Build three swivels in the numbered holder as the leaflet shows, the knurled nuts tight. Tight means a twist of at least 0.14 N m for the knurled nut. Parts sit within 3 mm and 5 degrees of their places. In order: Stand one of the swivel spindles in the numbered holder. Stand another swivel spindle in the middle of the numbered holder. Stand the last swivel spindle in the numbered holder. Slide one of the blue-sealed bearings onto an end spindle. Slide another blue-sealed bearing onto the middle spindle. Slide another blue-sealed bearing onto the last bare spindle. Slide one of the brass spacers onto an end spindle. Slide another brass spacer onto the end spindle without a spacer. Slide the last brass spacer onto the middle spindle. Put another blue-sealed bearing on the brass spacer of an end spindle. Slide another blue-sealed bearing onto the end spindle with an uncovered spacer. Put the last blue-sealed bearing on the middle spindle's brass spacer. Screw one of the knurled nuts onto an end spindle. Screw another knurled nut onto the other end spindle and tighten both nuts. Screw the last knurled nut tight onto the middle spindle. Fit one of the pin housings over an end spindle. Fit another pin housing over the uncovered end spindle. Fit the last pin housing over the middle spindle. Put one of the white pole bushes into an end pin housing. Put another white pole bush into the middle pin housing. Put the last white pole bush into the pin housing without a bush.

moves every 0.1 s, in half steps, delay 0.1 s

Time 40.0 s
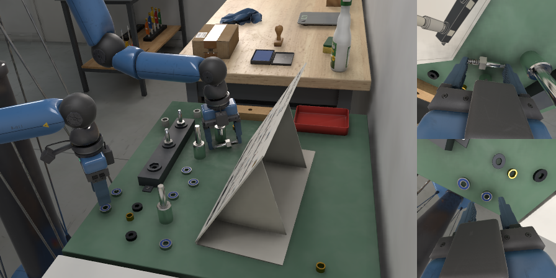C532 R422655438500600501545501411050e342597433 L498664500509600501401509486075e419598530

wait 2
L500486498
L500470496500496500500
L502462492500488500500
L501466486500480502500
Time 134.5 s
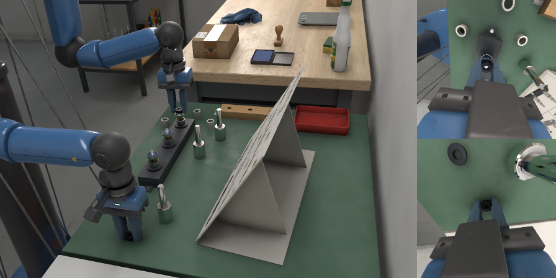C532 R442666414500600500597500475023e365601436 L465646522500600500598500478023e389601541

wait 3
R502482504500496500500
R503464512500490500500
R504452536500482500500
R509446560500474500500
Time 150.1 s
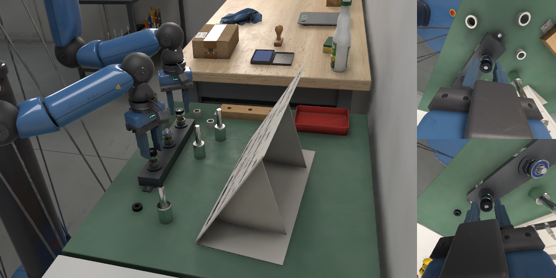C532 R450647469500600500567500574033e378601438 L465647522500600500598500518034e388601542

R500498500500394500467 L500500500498394500466
R500498500500412500500 L500500500498412500500
R500500500500434500500 L500500500500434500500
R500500500500464500500 L500500500500464500500
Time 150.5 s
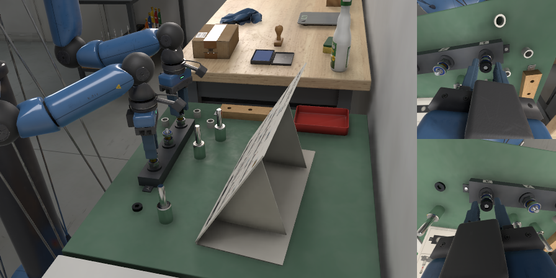C532 R450647469500600500497500600033e378601438 L465647522500600500558500581034e388601542

hold
hold
hold
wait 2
R500500500500526500500 L498500500500526500500
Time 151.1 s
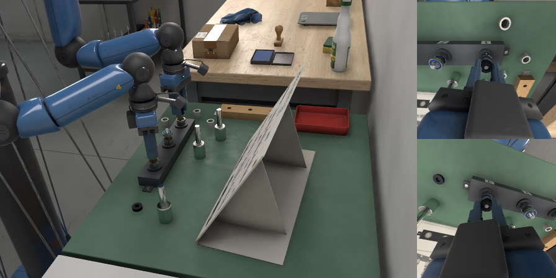C532 R450647469500600500481500598024e378601438 L465647522501600500545500589024e388601541

R500500500500554500500 L498500500500554500500
R500500500500580500500 L500500500500580500500
R500500500500598500500 L500500500502598500500
R500500500500606500500 L500500500502606500500
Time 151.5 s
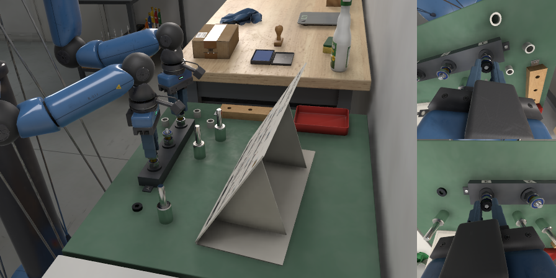C532 R450647469500600500518500598024e378601438 L465647522501600500574500567024e388601542

R500500500500608500500 L500500500500608502500
R500500502500610500500 L500500500500608502500
R500500502500610500500 L498500502500608500500
R500500502500608500500 L498500502500610500500
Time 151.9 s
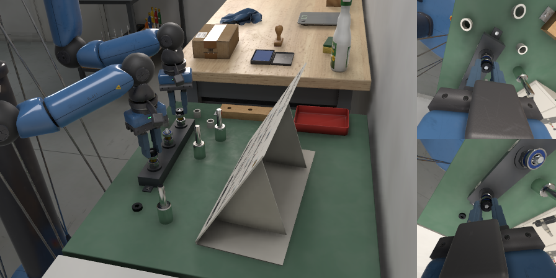C532 R450647469500600500584500554024e378601438 L465647522500600500600500492024e389601541

R500500502500608500500 L498500502502610500500
R500500502500608500500 L500500502502608500500
R500500502500608500500 L500500502502608500500
R502500502500608500500 L500500502502608500500
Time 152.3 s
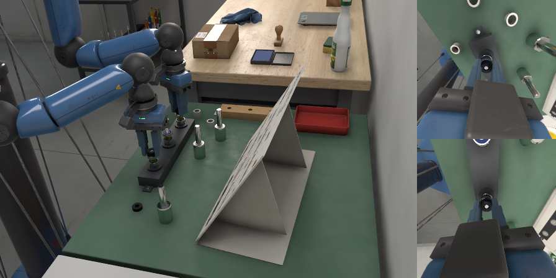C532 R450647469500600500597500474024e378601438 L465647522501600499561499421024e388601542

R502500502500608500500 L500500502502608500500
R502500500500608498500 L500500502502608500500
R502500500500610498500 L500500502502610500500
R502500500500610498500 L500500502502610500500
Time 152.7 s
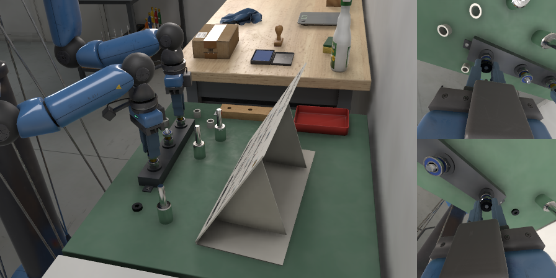C532 R450647469499600500556500417024e378601438 L465647522500600499494499400024e388601541

R502500500500610500500 L500500502502608500500
R500500500500608500500 L500500502502608500500
R500500500500608500500 L500500502502608498500
R500500500500608498500 L500500502502608498500
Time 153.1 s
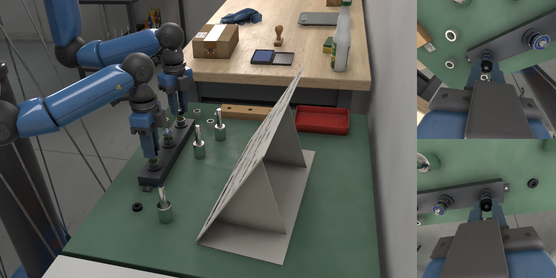C532 R450647469499600500466500406024e378601438 L465647522500600499416499446024e389601541

R500500500500608498500 L500500502502608500500
R502500500500610500500 L500500500500610500500
R502500500500610500500 L500500500500610500500
R502500500500608500500 L500500500500608500500
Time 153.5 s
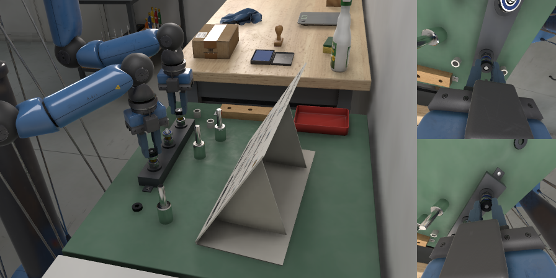C532 R450647469500600500408500462024e378601438 L465647522500600500403500525024e388601541

R500500500500608498500 L500500500500608500500
R500500500500608498500 L500500500500608500500
R502500500500606498510 L500500500500606500510
R502500500500588500500 L500500500500588500500
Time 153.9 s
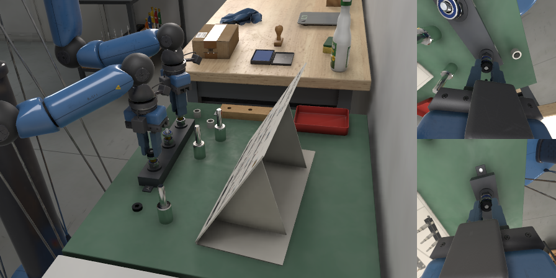C532 R450647469500600500409500542024e378601438 L465647522500600500453500588024e389601541

R502500500500566500500 L500500500500566500500
R500500500500536500500 L500500500500536500500
R498500500498508500500 L500500500500508500500
R498500500498476500500 L500500500500476500500
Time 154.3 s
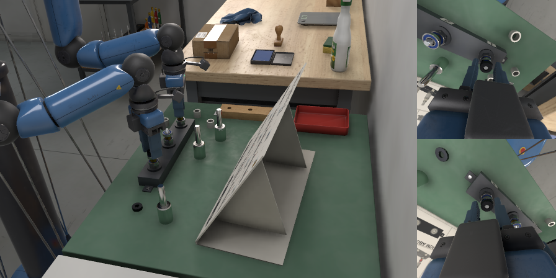C532 R450648469500600500440499580033e378601438 L465647522500600500500500600034e389601541

R500500500500448500500 L498498500500448500500
R500500500502420500500 L500498500500420500500
R500498500500402500500 L500500500500402500500
R500498500500394500500 L500500500500394500500
